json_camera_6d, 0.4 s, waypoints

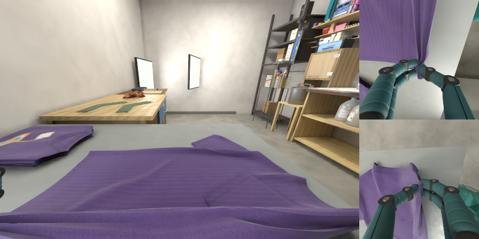R 313 136 167, 0 92 40, 1 40 -92, 0, tips 0 -8 142, 12 9 145, -12 9 145. L -302 135 163, 0 91 41, 1 41 -91, 0, tips 0 7 142, 12 -10 145, -12 -9 145. Base. Head 0 20. Camera 283, 0 -94 -34
{"right": {"position": [0.313, 0.136, 0.167], "rotation": [1.000, -0.001, 0.015, 0.014, 0.401, -0.916], "gripper": 0.000, "thumb": [0.000, -0.008, 0.142], "index": [0.012, 0.009, 0.145], "middle": [-0.012, 0.009, 0.145]}, "left": {"position": [-0.302, 0.135, 0.163], "rotation": [1.000, -0.002, 0.005, 0.006, 0.412, -0.911], "gripper": 0.000, "thumb": [0.000, 0.007, 0.142], "index": [0.012, -0.010, 0.145], "middle": [-0.012, -0.009, 0.145]}, "base": [0.000, 0.000, 0.000], "head": [-0.001, 0.349]}

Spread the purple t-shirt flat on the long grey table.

{"right": {"position": [0.313, 0.190, 0.141], "rotation": [1.000, 0.000, 0.015, 0.014, 0.295, -0.955], "gripper": 0.000, "thumb": [0.000, 0.018, 0.127], "index": [0.012, -0.011, 0.134], "middle": [-0.012, -0.012, 0.134]}, "left": {"position": [-0.301, 0.191, 0.137], "rotation": [1.000, -0.003, 0.005, 0.006, 0.300, -0.954], "gripper": 0.000, "thumb": [0.000, -0.018, 0.126], "index": [0.012, 0.012, 0.134], "middle": [-0.012, 0.013, 0.134]}, "base": [0.000, 0.000, 0.000], "head": [0.015, 0.348]}
